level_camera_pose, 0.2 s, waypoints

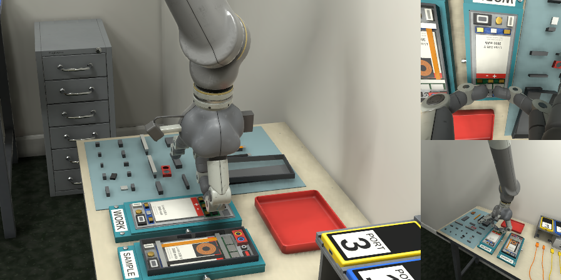R 5 555 933, -2 100 9, -24 -9 97, 8, tips 0 -17 158, 30 125 157, 0 14 160, -30 125 157. Base. Camera 590, 1 44 90, 100 -1 0
R501639483498600509476491597008t500500500i500500500m500500500r500500500 B500500500

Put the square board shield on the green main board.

R487636491498600509476491597011t500499500m500502500 B501500500
